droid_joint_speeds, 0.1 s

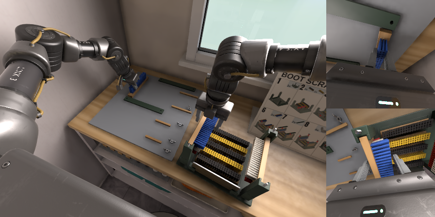R joints 105 -3 -113 88 -67 16 10, 510 4 145, 0 0 -100, -16 -99 0, 68. L joints 91 42 -119 69 -46 2 117, 674 437 52, 34 -2 -94, 6 100 0, 20. Torso joints 737. Base. Camera 122 30 630, 61 25 -76, 38 -93 0

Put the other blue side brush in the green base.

[0.16, 0.04, 0.09, 0.07, -0.08, 0.13, 0.03, 0.38, 0.48, -0.01, -0.24, 0.21, -0.19, 0.36, 0.18, 1.00, -0.015, 0.000, 0.000, 0.00]
